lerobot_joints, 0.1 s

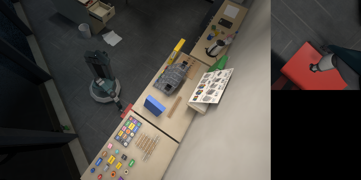R joints -58 76 100 -20 170, 351 446 117, 38 79 -48, -13 -47 -88, 83, tips 22 40 123, 25 135 106, 4 143 112. Torso joints 134. Base. Camera 732 667 2286, -36 -5 -93, -22 98 3
{"j1.pos": -57.8, "j2.pos": 75.6, "j3.pos": 100.0, "j4.pos": -20.3, "j5.pos": 169.9, "grip.pos": 87, "thumb_x.pos": 21.6, "thumb_y.pos": 40.4, "thumb_z.pos": 123.5, "index_x.pos": 25.2, "index_y.pos": 135.1, "index_z.pos": 106.0, "middle_x.pos": 4.1, "middle_y.pos": 142.6, "middle_z.pos": 111.7, "t1.pos": 134.5, "forward.pos": 0.0, "left.pos": 0.0, "turn_left.pos": 0.0}

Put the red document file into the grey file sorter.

{"j1.pos": -58.2, "j2.pos": 76.7, "j3.pos": 97.4, "j4.pos": -18.7, "j5.pos": 170.2, "grip.pos": 88, "thumb_x.pos": 21.6, "thumb_y.pos": 39.3, "thumb_z.pos": 123.5, "index_x.pos": 25.2, "index_y.pos": 134.9, "index_z.pos": 106.3, "middle_x.pos": 4.1, "middle_y.pos": 142.2, "middle_z.pos": 112.0, "t1.pos": 134.5, "forward.pos": 0.0, "left.pos": 0.0, "turn_left.pos": 0.0}
